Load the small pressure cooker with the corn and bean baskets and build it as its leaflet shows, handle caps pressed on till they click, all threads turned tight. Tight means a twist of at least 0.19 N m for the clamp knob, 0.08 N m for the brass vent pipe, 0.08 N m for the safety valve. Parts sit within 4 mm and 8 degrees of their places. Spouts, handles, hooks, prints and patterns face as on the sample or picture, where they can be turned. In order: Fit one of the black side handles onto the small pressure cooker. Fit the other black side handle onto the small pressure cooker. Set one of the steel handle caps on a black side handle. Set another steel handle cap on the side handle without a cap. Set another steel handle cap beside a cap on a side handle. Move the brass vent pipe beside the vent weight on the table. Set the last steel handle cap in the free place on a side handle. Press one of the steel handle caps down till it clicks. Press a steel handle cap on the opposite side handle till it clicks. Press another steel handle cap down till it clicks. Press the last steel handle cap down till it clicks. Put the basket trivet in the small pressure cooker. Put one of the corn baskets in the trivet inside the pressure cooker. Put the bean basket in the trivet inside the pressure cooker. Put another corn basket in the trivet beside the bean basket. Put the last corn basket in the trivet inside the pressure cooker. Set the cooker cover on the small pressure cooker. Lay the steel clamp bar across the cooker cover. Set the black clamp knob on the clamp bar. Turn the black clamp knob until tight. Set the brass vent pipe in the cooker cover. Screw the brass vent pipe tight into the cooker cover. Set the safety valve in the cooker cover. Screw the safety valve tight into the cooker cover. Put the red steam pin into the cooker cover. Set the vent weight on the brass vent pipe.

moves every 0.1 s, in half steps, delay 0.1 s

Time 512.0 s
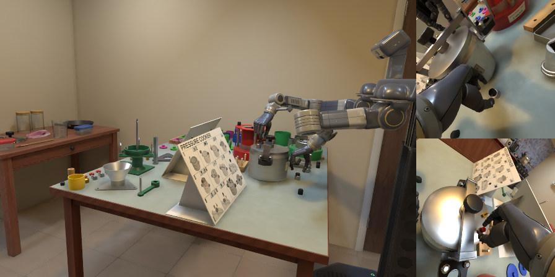C512 R576576620496600499432496427011t515528625i515563626m507544567r490542560l479540554e662536677 L619608595500600500588500452026t515481624i515425626m507456575r490459566l479461560e598538521

Rm500499504r500498503l500500502
Rr500500502
Rm500500502r500500502
Rm500500502r500500502l500500502
Rr500500502
Rm499501502
R501492499r500501501l500500501 L501504499
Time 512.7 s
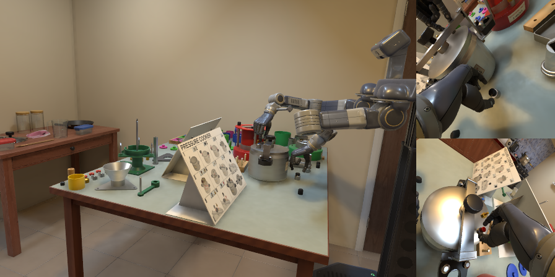C512 R576576620496600499432496427010t515529625i515565626m507543573r490539565l478540558e662536677 L619608595500600500588500452026t515481624i515425626m507456575r490459566l479461560e598538521

R501480499 L503512500
R501472499l501499502 L504522499
R501470499l501499501e496482498 L504534499
R501476499e496482498 L503536497
R503488500 L501526499
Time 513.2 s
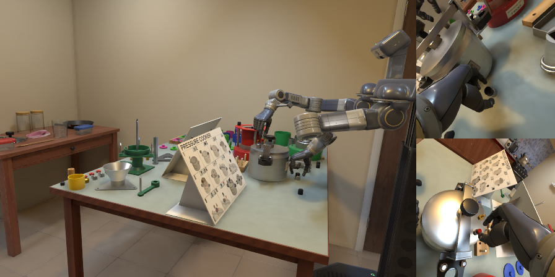C512 R576570620495600499432496427010t515529625i515565626m506543574r490540566l479539560e662533677 L620614595500600500588500452026t515481624i515425626m507456575r490459566l479461560e598541521

L503516500
hold
L501500499
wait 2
Lt500494500i500506500
hold
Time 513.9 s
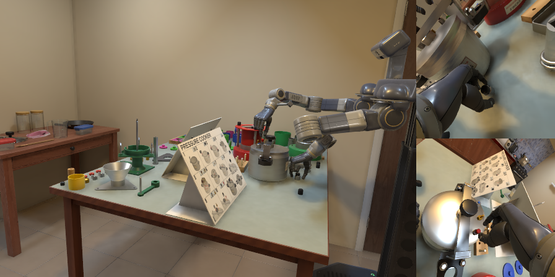C512 R576570620496600499432496427010t515529625i515565626m506543574r490540566l479539559e662532677 L620617595500600500588500452025t515481624i515426626m507456575r490459566l479461560e599544521

Lt500494500i500506500
Lt500495500i500506500
Lt500496500i500506500
Lt500496500i500506500
Lt500499499i500503499
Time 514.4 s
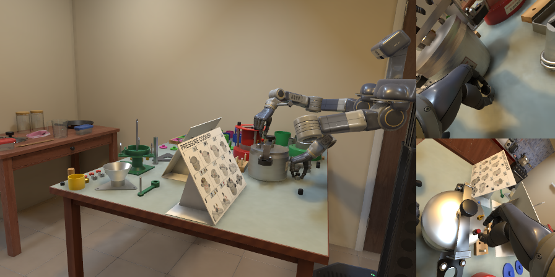C512 R576570620496600499432496427010t515529625i515565626m506543574r490540566l479539559e662532677 L620617595500600500588500452015t515474625i515433626m507456575r490459566l479461560e599544521

Lt501493498i501507498m500500498r500500499l500500499
Lt501488497i502512496m500500497r500500497l501500497
Lt501484496i502514496
Lt501485496m500500497r500500497
R503498497 Li502514496m500500497r500500497l501499497
Lm500500497
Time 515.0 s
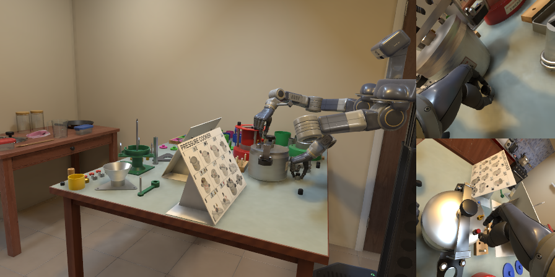C512 R576570620496600499432496427010t515529625i515565626m506543574r490540566l479539559e662532677 L620618595500600500588500452013t515473624i515435625m507456572r490459563l479461557e599544522

Lm500500497r500500497
Lm500500497r500500497l500500498
R501492499 L501492499e498488504
R501482499 L501478499m500500497r500499497l500500498
R503470500 L501454499500506500500
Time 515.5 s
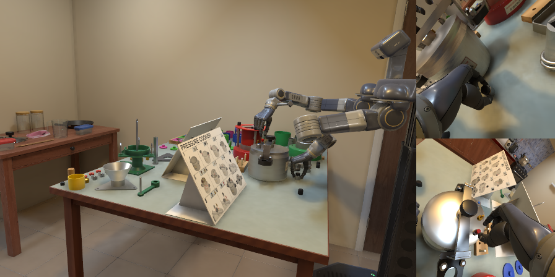C512 R576569620496600499432496427010t515529625i515565626m506543574r490540566l479539559e662532677 L620617595500600500588500452012t515472624i516435625m507456567r490460559l479460553e599543522

R506458500500502500500 L501428499500512500500m500500497l500499499
R513458505500504500500 L501408499500516500500r499499498l500499499e493436476
R525468515500506500500 L501398499500518500500e495424474
R542480526500508500500 L503394500500520500500
R557486539500512500500 L503392500500520500500t503486497m500499499r500499499l500499499
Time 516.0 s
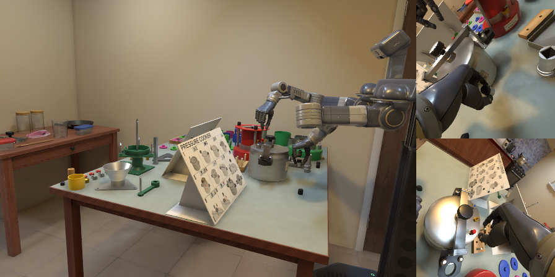C512 R579560621495600499430496429010t515529625i515565626m506543574r490540566l479539559e664527679 L620597595500600500582500442012t515472624i516435625m507456564r490458556l479459551e597529517

R568488548500514497500e570492538 L501394501500520500500e508440462
R578488553500514497500e578490539 L497396503500520500500e512442463
R582490554500514497500e586498534 L484402504499522499500e514458462
R581488556500514497500e587502527 L462412509499524499500e511478456
R579488554500514497500e589502520 L437434516500524500500e508496465
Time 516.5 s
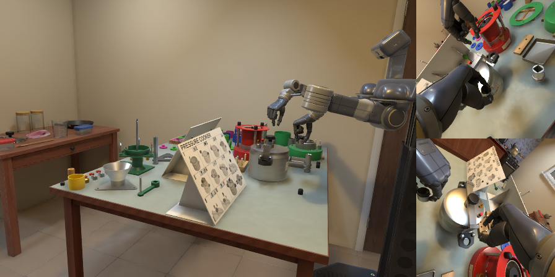C512 R598557635496600499421497439010t515529625i515565626m506543574r490540566l479539559e684526689 L618568596500600500569500427013t515472624i516435625m507455563r490457556l478458551e600513506

R579490554500514497500e590502516 L417462521500524500500e502516476
R579490554500514497500e592504509 L405484525500522500500e496530490
R579488554500514497500e590506505 L400496526501520501500e494530503
R581488556500514497500e591508496 L400502526501520501500e493530513
R581488556500514497500e589510489 L402502525501520501500e491532522
